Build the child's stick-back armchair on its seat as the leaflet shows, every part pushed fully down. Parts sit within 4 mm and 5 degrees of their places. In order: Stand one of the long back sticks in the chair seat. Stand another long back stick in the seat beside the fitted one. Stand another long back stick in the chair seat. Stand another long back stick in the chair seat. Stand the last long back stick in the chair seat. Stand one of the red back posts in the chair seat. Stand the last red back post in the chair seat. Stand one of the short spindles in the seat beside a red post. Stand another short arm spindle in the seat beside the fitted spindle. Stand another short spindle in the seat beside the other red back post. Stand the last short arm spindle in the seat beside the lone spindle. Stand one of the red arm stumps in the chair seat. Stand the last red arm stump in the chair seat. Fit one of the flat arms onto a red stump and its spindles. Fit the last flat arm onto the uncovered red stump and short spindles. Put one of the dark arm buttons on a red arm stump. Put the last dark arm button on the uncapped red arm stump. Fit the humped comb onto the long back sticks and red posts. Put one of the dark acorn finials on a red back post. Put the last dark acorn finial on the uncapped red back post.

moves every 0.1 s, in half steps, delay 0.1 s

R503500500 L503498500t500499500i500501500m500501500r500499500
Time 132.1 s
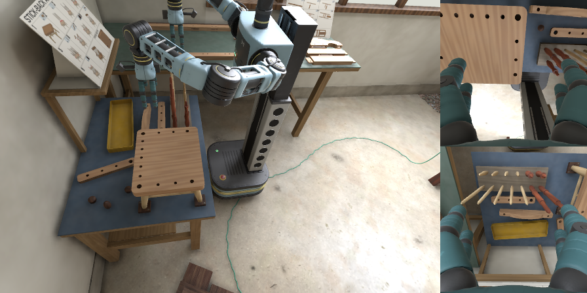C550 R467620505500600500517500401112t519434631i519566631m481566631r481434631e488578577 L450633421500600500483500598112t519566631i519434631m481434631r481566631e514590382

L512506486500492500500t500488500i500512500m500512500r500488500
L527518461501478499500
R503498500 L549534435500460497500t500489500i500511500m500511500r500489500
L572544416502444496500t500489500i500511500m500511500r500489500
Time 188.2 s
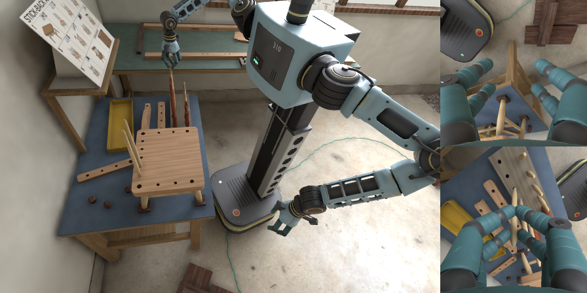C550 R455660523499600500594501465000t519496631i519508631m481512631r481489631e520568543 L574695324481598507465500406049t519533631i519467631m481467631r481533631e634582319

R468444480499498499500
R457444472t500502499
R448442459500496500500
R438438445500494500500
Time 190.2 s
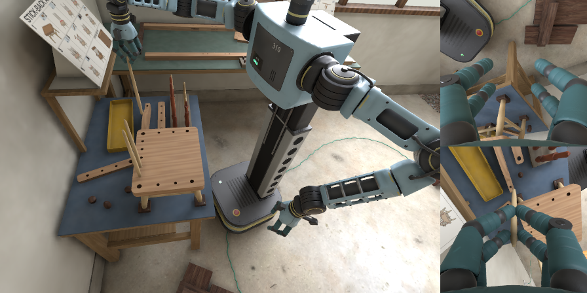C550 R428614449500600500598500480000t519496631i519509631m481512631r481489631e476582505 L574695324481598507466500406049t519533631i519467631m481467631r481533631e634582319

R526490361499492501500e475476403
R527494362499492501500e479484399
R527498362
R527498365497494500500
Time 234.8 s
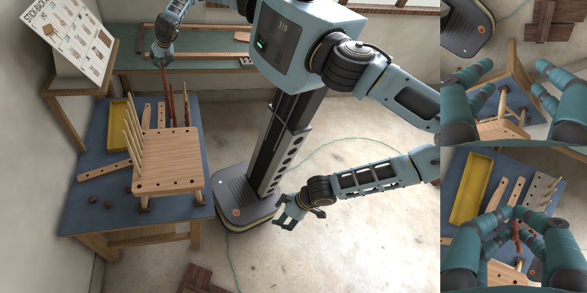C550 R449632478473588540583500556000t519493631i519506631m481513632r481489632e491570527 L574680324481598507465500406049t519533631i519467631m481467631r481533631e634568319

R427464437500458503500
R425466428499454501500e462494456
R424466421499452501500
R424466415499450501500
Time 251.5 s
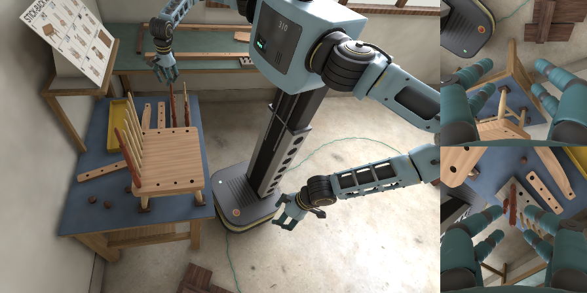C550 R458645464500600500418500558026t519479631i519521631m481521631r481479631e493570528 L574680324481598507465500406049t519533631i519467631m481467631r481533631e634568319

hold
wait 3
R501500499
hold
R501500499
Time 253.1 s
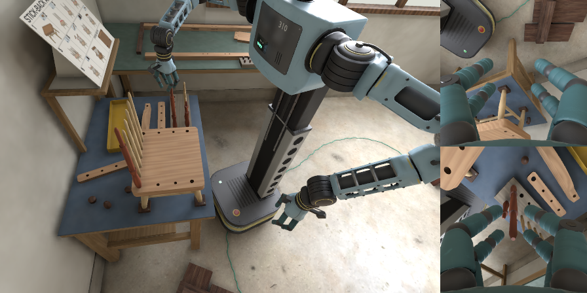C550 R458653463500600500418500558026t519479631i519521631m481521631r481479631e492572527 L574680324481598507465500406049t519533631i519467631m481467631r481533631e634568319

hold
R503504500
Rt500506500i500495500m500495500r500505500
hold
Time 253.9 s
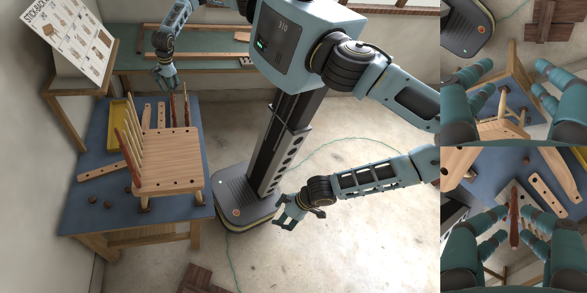C550 R459656463500600499418500558013t519487631i519515631m481516631r481484631e492573526 L574680324481598507465500406049t519533631i519467631m481467631r481533631e634568319

Rt500506500i500495500m500495500r500505500
Rt500505500i500495500m500499500r500501500
Ri500495500
Ri500495500r500500499
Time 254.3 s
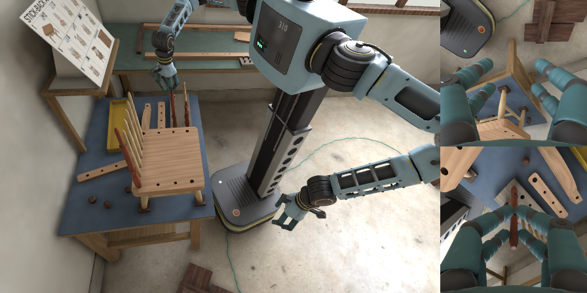C550 R459656463500600499418500558000t519494632i519509631m481513632r481487632e492573526 L574680324481598507465500406049t519533631i519467631m481467631r481533631e634568319

Rt500506497i500492496m500489496r500511496
Rt500513492i500481489m500478489r500522489
Rt500508496i500489494m500486494r500514495
Rt500502499i500497498m500494498r500506498
Ri500498498
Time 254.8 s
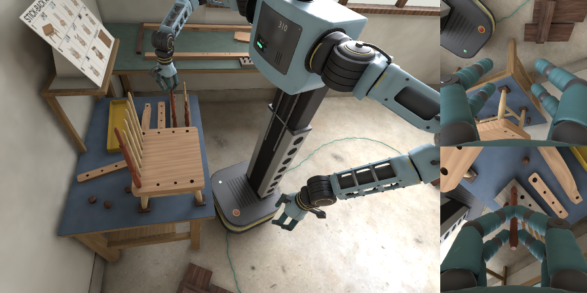C550 R459656463500600499418500558000t519496631i519508631m481512631r481488631e492573526 L574680324481598507465500406049t519533631i519467631m481467631r481533631e634568319

R501484501t500501499
R501460501
R500434500
R499418499i500497499
R499408496500502500500
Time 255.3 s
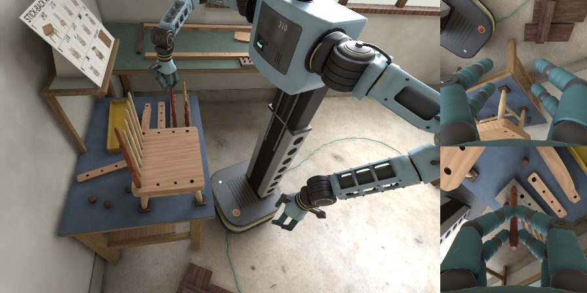C550 R459651463500600499418500558000t519495630i519508630m481512632r481488631e493572527 L574680324481598507465500406049t519533631i519467631m481467631r481533631e634568319

R493398490
R488392484501504499500
R484388477501504499500
R477388469501506499500e471480478
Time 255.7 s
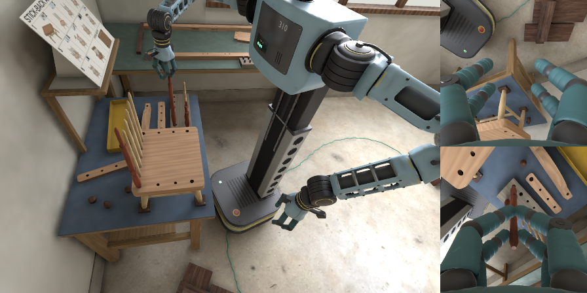C550 R458636461499600499419500559000t519495630i519508630m481512632r481488631e493569529 L574680324481598507465500406049t519533631i519467631m481467631r481533631e634568319

R470388462500508500500e463476466
R463392452500510500500e454478453
R459396445500512500500
R454406436501514499500
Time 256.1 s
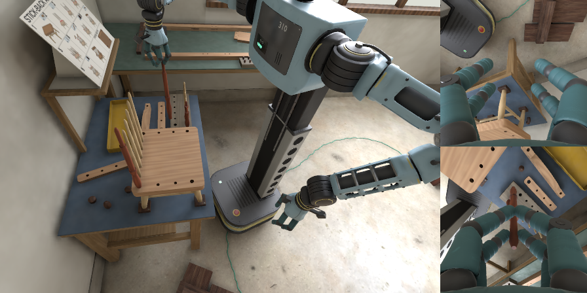C550 R453617456499600499421500562000t519495630i519508630m481512632r481488631e488565524 L574680324481598507465500406049t519533631i519467631m481467631r481533631e634568319

R452420428500516500500
R448442423500516500500i500496499
R446466419501516501500
R448486418501514501500t500502500
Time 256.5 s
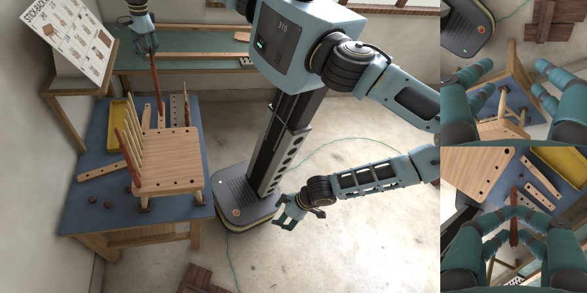C550 R445604444500600500427500568000t519495630i519508630m481512632r481488631e479563512 L574680324481598507465500406049t519533631i519467631m481467631r481533631e634568319

R449496419500512503500t500503499
R453500423500512503500t500503499
R457500431500510503500
R465500439499508501500
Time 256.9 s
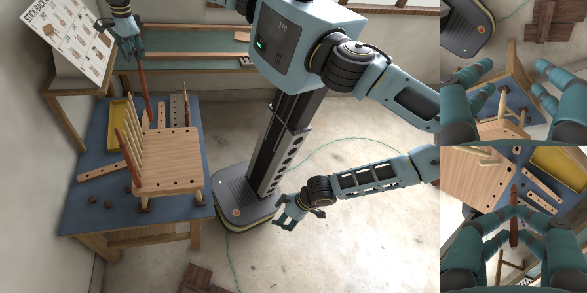C550 R436602431501600500432500574000t519495631i519508631m481512632r481488631e472562496 L574680324481598507465500406049t519533631i519467631m481467631r481533631e634568319

R469500449499506501500t500502499
R477502461
R483502473498504504500
R489512483
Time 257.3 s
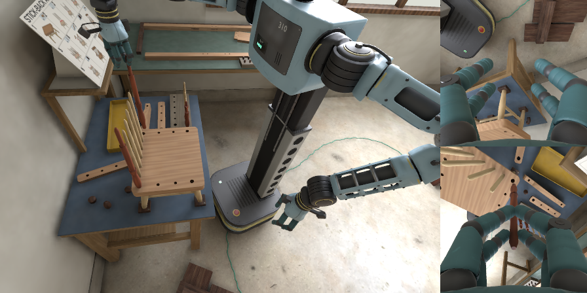C550 R431602421501600500435500576000t519495631i519508631m481512632r481488631e470561485 L574680324481598507465500406049t519533631i519467631m481467631r481533631e634568319

R495528491
R499534499
R501526501500500500500
hold
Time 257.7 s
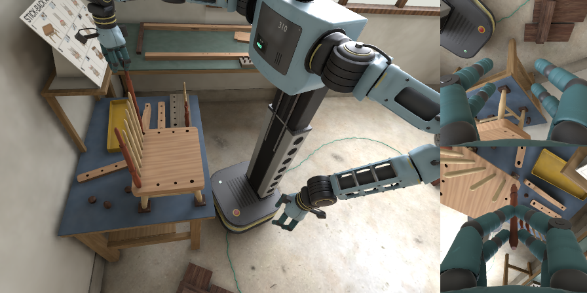C550 R429605419500600500436500577000t519495631i519508631m481512632r481488631e470562483 L574680324481598507465500406049t519533631i519467631m481467631r481533631e634568319

hold
Ri500497498
hold
hold
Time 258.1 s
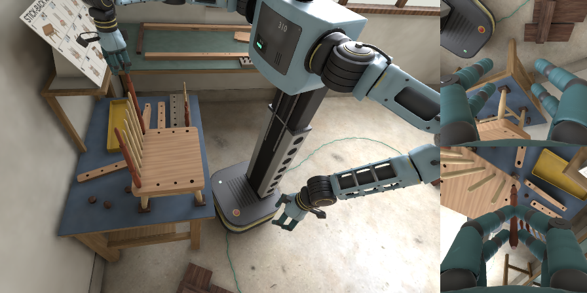C550 R429607419500600500436500577000t519495631i519508631m481512632r481488631e470563483 L574680324481598507465500406049t519533631i519467631m481467631r481533631e634568319

hold
R501498504
hold
R501498504
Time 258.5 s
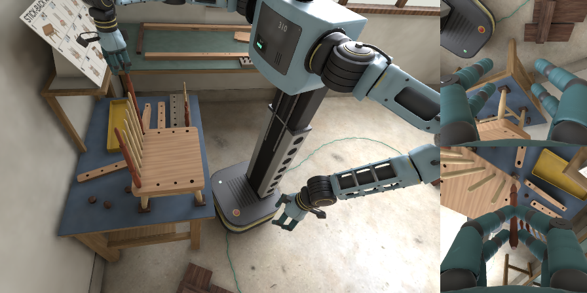C550 R429607419500600500436500577000t519495630i519508630m481512632r481488631e470563483 L574680324481598507465500406049t519533631i519467631m481467631r481533631e634568319

hold
hold
hold
hold
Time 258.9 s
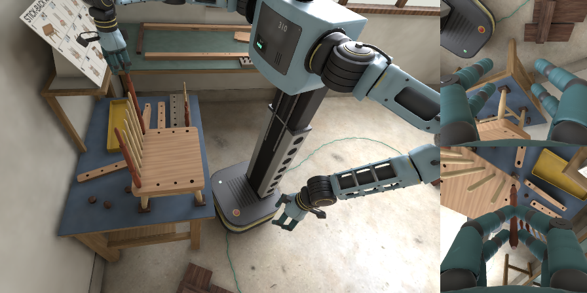C550 R429607419500600500436500577000t519495630i519508630m481512632r481488631e470563483 L574680324481598507465500406049t519533631i519467631m481467631r481533631e634568319

R501500501
R501502501
R499502501
R499502501
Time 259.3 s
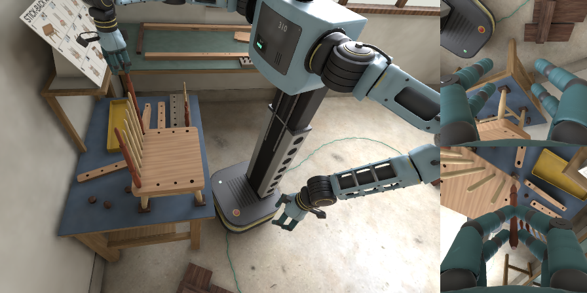C550 R429607419500600500436500577000t519495630i519508630m481512632r481488631e470563483 L574680324481598507465500406049t519533631i519467631m481467631r481533631e634568319

hold
R500502500
hold
R500502500
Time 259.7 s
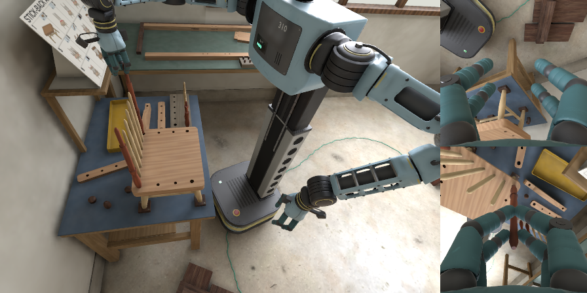C550 R429607418500600500436500577000t519495630i519508630m481512632r481488631e470563482 L574680324481598507465500406049t519533631i519467631m481467631r481533631e634568319

hold
R500502503
R500504503
hold
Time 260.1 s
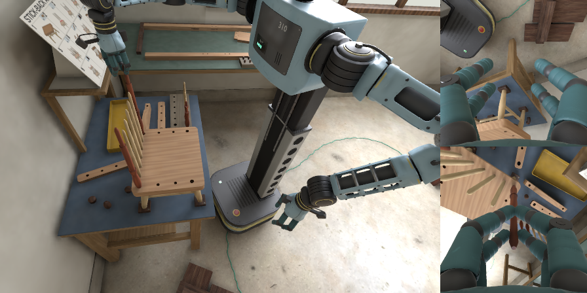C550 R428608418500600500436500577000t519495630i519508630m481512632r481488631e470563482 L574680324481598507465500406049t519533631i519467631m481467631r481533631e634568319

R503504503
R503504503
R503504503
R501504501
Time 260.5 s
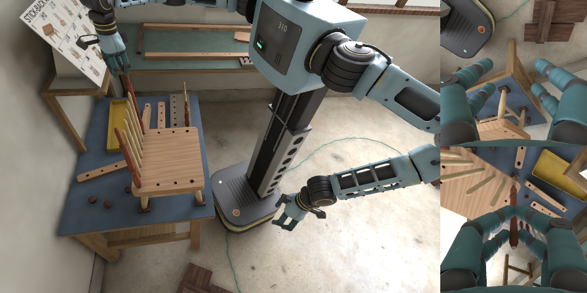C550 R428609418500600500436500577000t519495630i519508630m481512632r481488631e470564482 L574680324481598507465500406049t519533631i519467631m481467631r481533631e634568319

R501504501
hold
hold
hold
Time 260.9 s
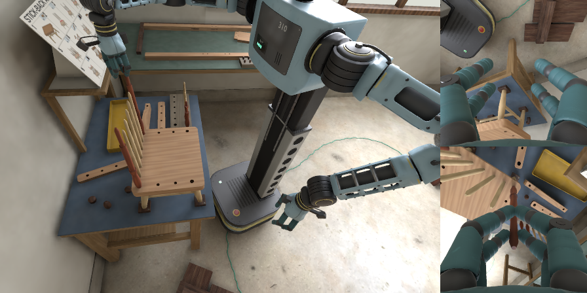C550 R428610418500600500436500577000t519495630i519508630m481512632r481488631e470564482 L574680324481598507465500406049t519533631i519467631m481467631r481533631e634568319

R504508504
R504518504
R505528506
R505528506
R504520504
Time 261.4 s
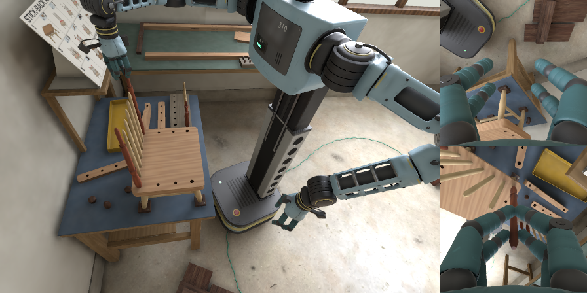C550 R429612418500600500436500577000t519495630i519508630m481512632r481488631e470565483 L574680324481598507465500406049t519533631i519467631m481467631r481533631e634568319

hold
hold
hold
Rt500500499i500498499m500495498r500505498
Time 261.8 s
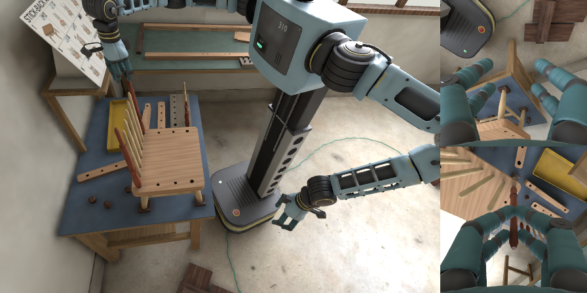C550 R429615419500600500436500577000t519495630i519508630m481512632r481488631e470566483 L574680324481598507465500406049t519533631i519467631m481467631r481533631e634568319

Rt500493500i500504500m500500499r500499499
Rt500486501i500511501m500507500r500493500
Rt500485501i500513501m500509500r500491500
Rm500508500
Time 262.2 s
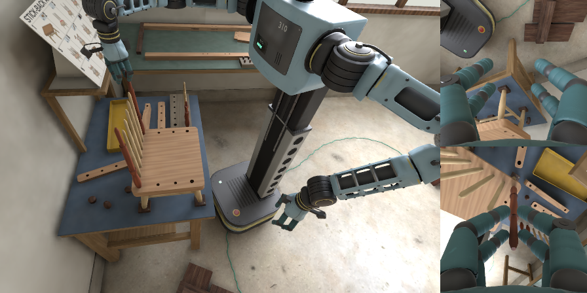C550 R429615418500600500436500577013t519486631i519514631m481515631r481484631e470566483 L574680324481598507465500406049t519533631i519467631m481467631r481533631e634568319

Rt500496500i500505500
hold
hold
R500486503
R500462503
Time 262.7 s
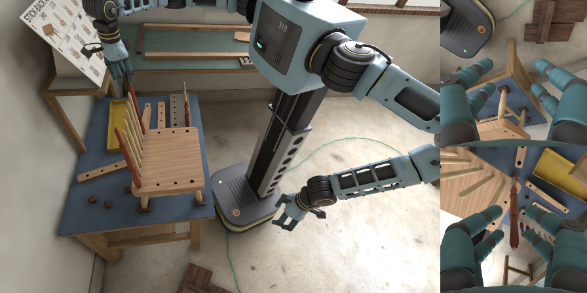C550 R429615418500600500436500577026t519479631i519521631m481521631r481479631e470566483 L574680324481598507465500406049t519533631i519467631m481467631r481533631e634568319

R504438510499504501500
R508424523499512501500
R514424550498526504500
R521434584497542506500
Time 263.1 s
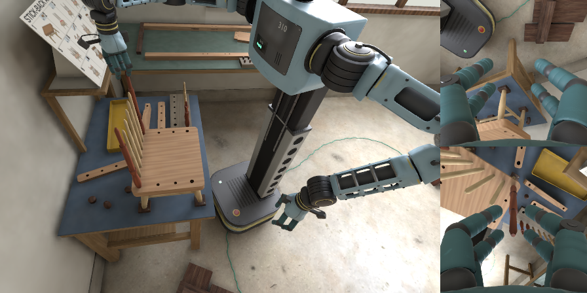C550 R429607419499600500438500578026t519479631i519521631m481522631r481479631e470563484 L574680323481598507465500406049t519533631i519467631m481467631r481533631e634568319

R527450614494554508500
R531472633495560510500
R533494638495562510500
R535516637498564510500
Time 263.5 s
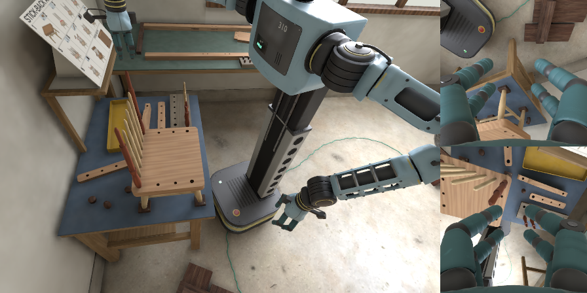C550 R432598435494600498460500592026t519479631i519521631m481522631r481479631e474561500 L574680324481598507465500406049t519533631i519467631m481467631r481533631e634568319

R536536633498564510500
R537550627500564508500
R535564623501564510500
R536572617501564510500
